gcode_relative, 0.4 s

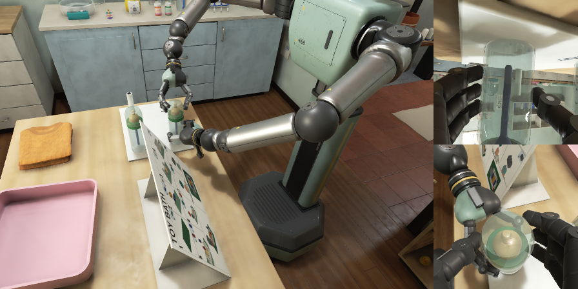R 592 -144 982, 26 77 -59, 95 -31 2, 55, tips 0 -36 144, 23 27 145, 0 37 146, -23 35 147. L 591 -133 869, 20 -88 -44, 98 22 0, 53, tips 0 37 145, 23 -32 146, 0 -34 146, -23 -33 147. Base. Camera 867 671 1569, -37 -64 -67, -89 45 6

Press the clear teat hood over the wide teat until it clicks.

T1 G91 G1 X-0.3 Y1.6 Z-7.3 A0.0 B0.0 C0.0 S40.0
T2 G91 G1 X0.0 Y0.0 Z0.0 A0.0 B0.0 C0.0 S37.7
